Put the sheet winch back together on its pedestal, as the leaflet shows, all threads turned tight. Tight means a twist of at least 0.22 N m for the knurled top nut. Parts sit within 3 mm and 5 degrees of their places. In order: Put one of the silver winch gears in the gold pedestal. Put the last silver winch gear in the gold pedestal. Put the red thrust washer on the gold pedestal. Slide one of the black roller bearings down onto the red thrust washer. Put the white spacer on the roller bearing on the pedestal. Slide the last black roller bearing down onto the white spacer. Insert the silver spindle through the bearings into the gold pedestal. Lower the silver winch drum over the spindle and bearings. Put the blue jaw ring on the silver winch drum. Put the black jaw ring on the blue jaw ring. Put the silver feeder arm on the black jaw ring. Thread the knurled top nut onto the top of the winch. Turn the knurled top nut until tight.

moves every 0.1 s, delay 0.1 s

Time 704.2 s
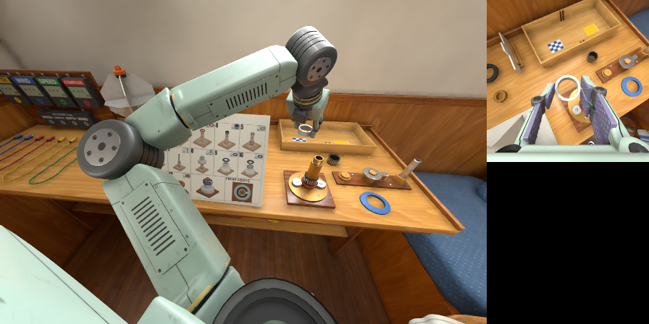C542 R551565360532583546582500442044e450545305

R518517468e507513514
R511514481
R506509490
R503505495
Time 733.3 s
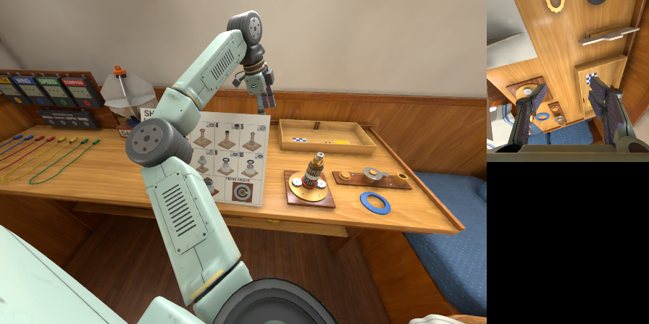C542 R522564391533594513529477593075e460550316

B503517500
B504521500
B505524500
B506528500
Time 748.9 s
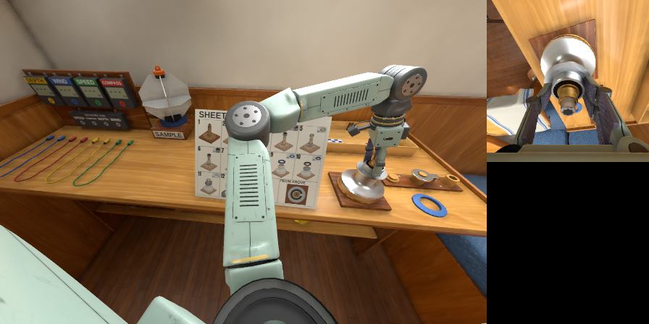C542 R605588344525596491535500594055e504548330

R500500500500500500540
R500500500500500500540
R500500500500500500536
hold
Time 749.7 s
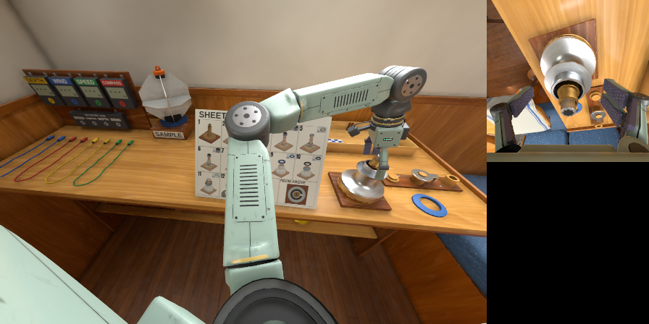C542 R605588344525596491535500594111e504548330

hold
R500497500
R500488500
R500478500500501500500e506494498
R503477499500504501500
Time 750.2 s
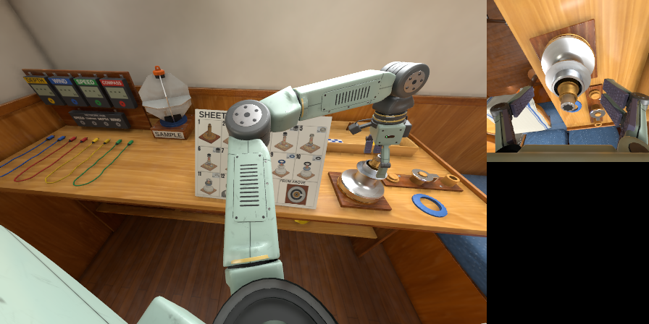C542 R605585344525596491535500594111e504547329

R508482497500509502500
R516491493501513503500
R521499491502516503500
R527507490502518503500
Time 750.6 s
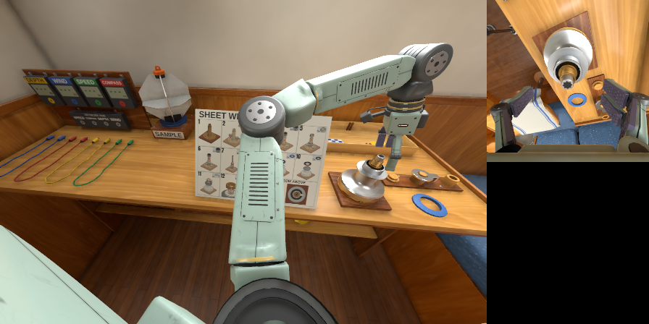C542 R610578343520597488548501588111e511545329

R529511491502518503500
R530514491503518503500
R531515491504518502500
R531516491503518502500
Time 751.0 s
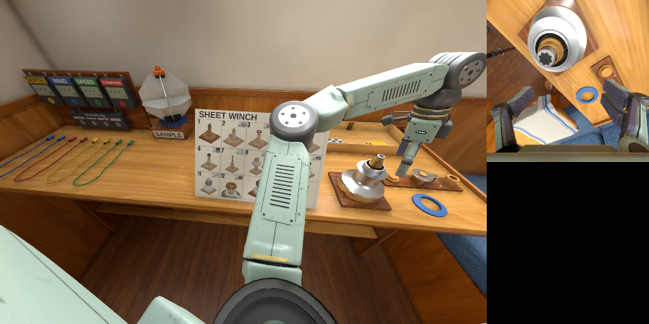C542 R622583339513598487570501572111e527547327

R532518492503518502500
R531519492504518502500
R530518492504518502500
R530518492504518501500
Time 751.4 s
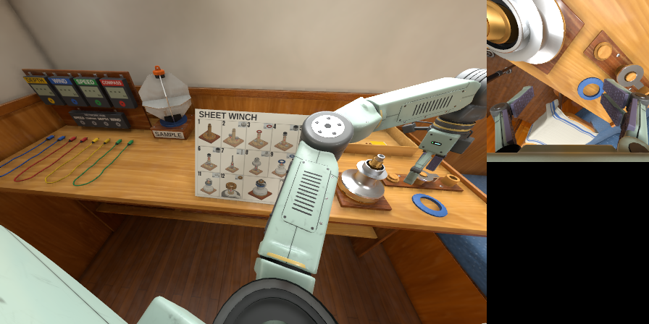C542 R635590335506599489586501550111e543550323

R531519492504518501500
R530519493504518501500
R530518492504518500500
R529520492504518500500
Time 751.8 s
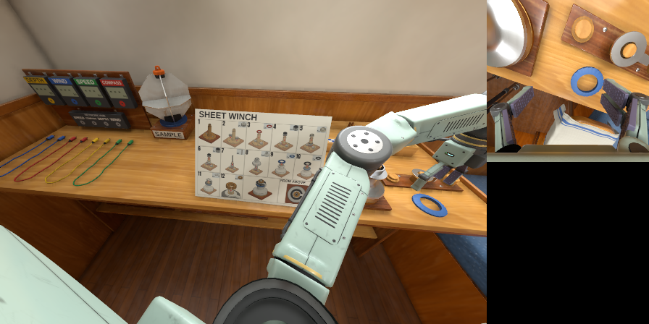C542 R647598332501600492597501526111e559555316

R526520494504517500500
R522521495504517500500
R519520496504516499500
R513516497503512499500
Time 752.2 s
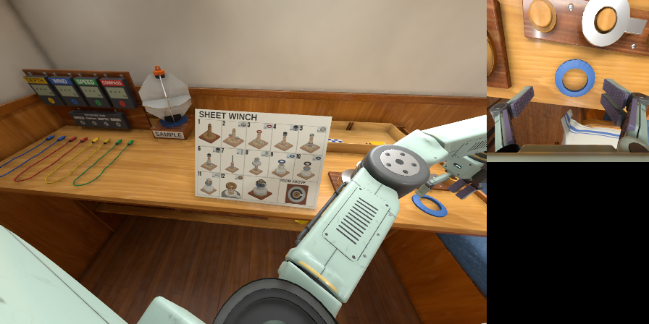C542 R658607329499600497600501500111e572560306

R507510498502507499500
R504505499501504500500
R502502500501502500500
hold
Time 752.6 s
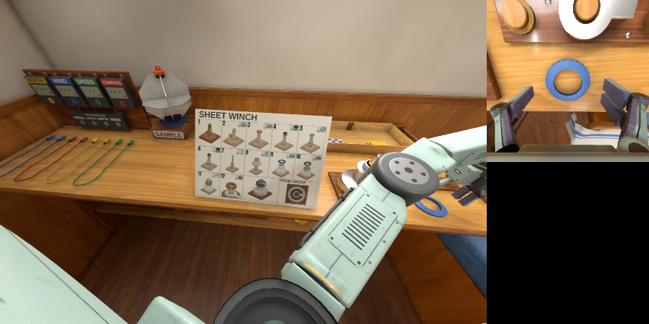C542 R661610329500600500600500490111e575562303

hold
hold
hold
R499509501
R499518502
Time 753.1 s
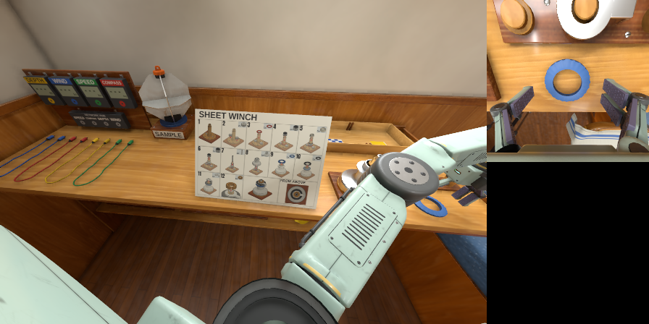C542 R661611329500600500599500490111e575562303

R499521502
R500516500
R500508499
hold
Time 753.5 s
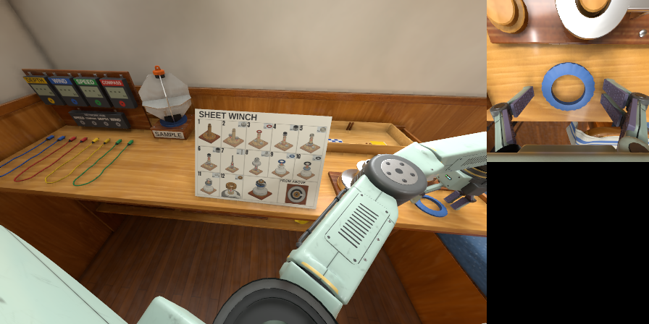C542 R661618329500600500600500490111e574565306

hold
R500500500500500500473
hold
hold
hold
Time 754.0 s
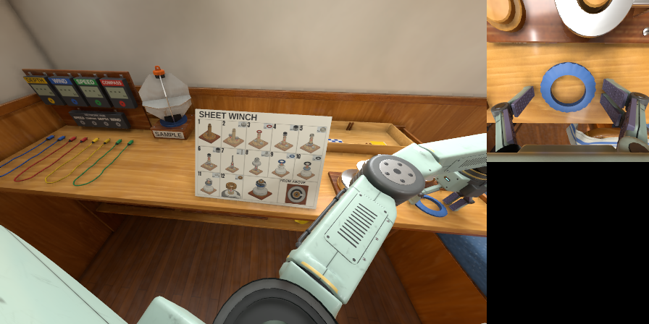C542 R661618329500600500599500490108e574566306

hold
hold
hold
hold
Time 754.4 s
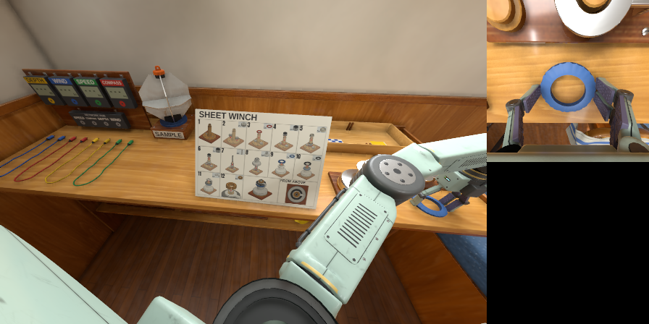C542 R661618329500600500599500490091e574566306

R500499500
R500488501
R498476501500501500500
R492468501500507500500
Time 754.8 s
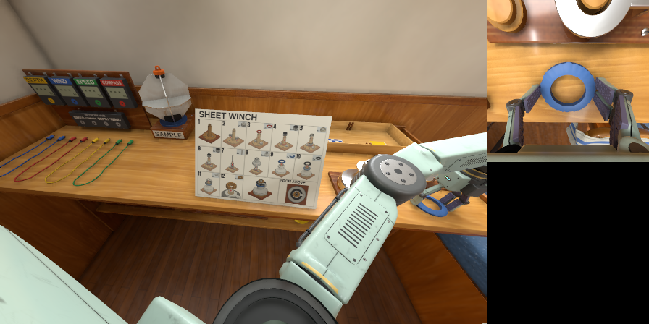C543 R661617329500600500600500490090e574565305

R485466503500514500500
R477467505500518500500
R471467506499519500500
R466467507499520500500
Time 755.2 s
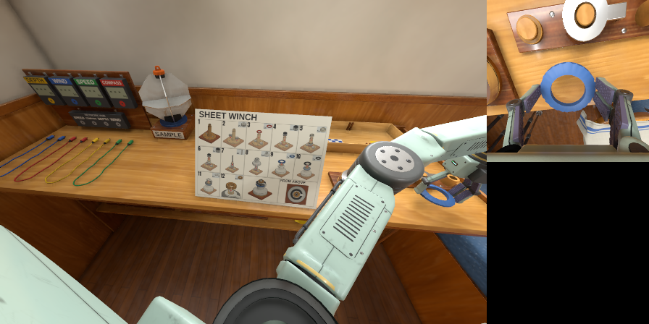C542 R655603330500600501596500474090e568558309

R465469508499520500500
R464470509500520500500
R464470508500519501500
R463469509500519501500
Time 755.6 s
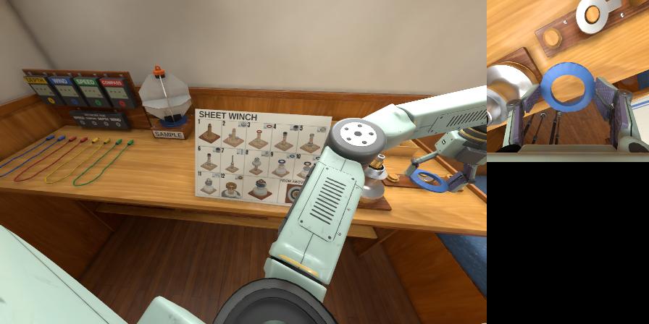C542 R640590334501600500585500447090e553550318

R462469510499520501500
R459469512499520500500
R457472513500519500500
R455480515500519501500
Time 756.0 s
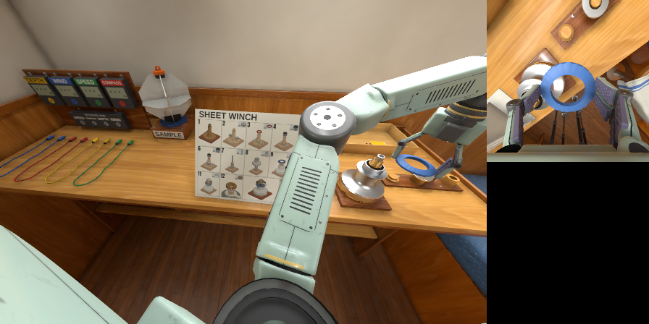C542 R624577338501600500566500425090e539544322

R457490516500518501500
R470499512499514501500
R483504507499509501500
R493505503500505500500
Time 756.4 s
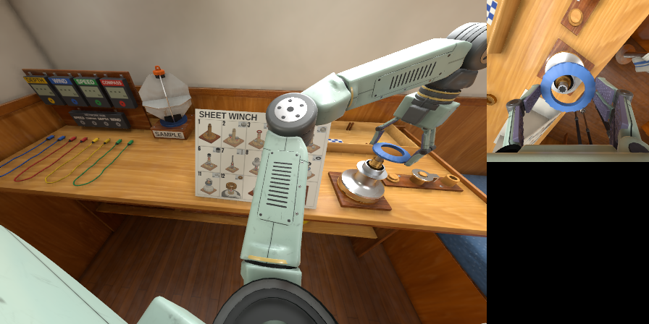C542 R608572343500600500545500411090e525542326

R497504501500502500500
R499503500
R500503500
hold
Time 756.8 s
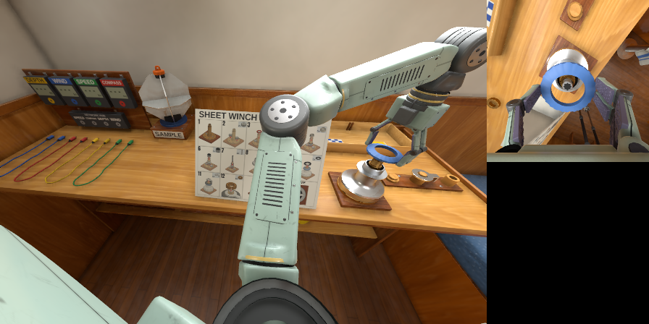C542 R606574344500600500541500409090e522543327

hold
hold
R499508501e498506503
R499516501e496511505
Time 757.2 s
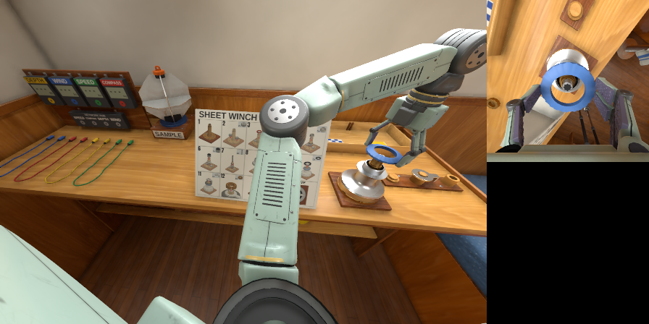C542 R606574344500600500541500409090e522544327

R499523501
R500525500
R500523500
R500519500
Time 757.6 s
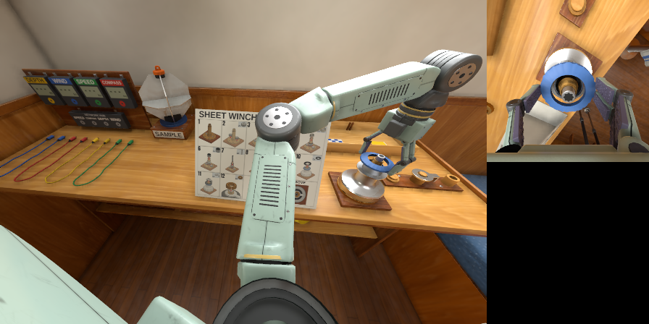C542 R605584344500600500541500409090e520548329

R500516500
R500515500
R500509500
hold
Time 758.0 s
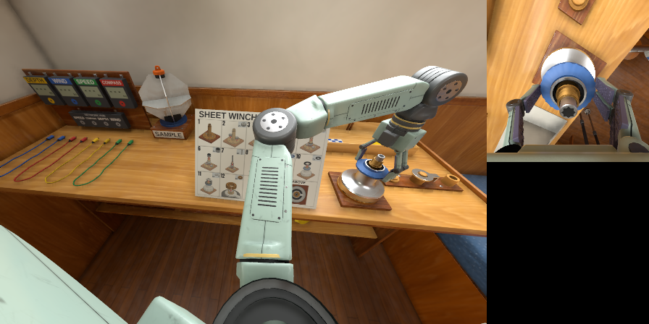C542 R605590345500600500541500409090e519552331

R500502500
hold
R500502500500500500521
hold
hold
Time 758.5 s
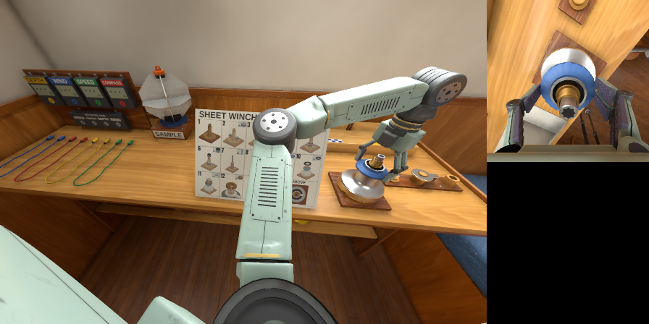C542 R605591345500600501541501409092e519552331

hold
hold
hold
R500498500
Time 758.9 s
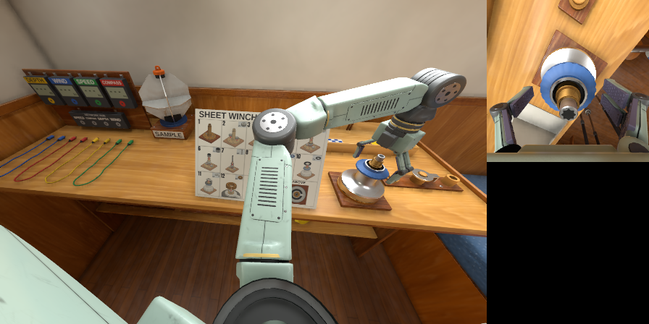C542 R605591345500600500541501409111e519552331

R500488499
R499477496
R496470486500499498500
R493468474501497496500
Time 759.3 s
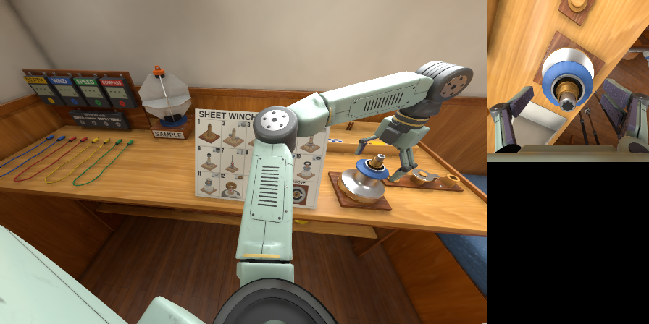C542 R605586344500600500541500409111e519550330

R497470462501497495500
R505476456501499496500
R518485456501501497500
R529490457500502497500
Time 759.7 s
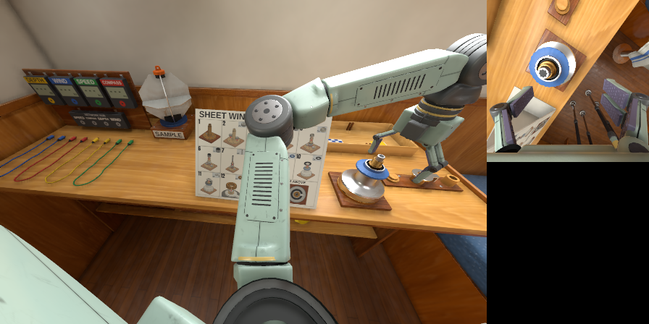C542 R605574330506600502544499410111e516543328

R536492459500503496500
R538493460500503497500
R538493462500503497500
R538492462500503497500e537497487
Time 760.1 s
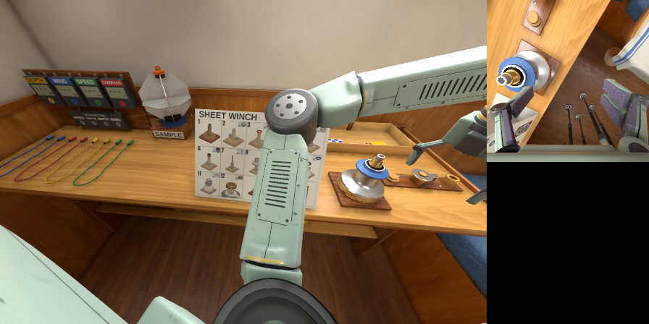C542 R618570312511599503541498409111e527539324

R538493463500504497500
R539493462500504497500
R539494462500503497500
R538493462500503496500
